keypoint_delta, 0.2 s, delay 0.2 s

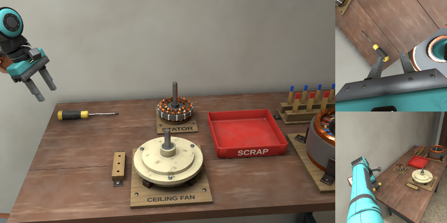R -381 495 907, 32 95 2, -40 16 -90, 46. Camera 639, -1 53 84, 100 3 0

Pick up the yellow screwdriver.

R468528559478507510544487498
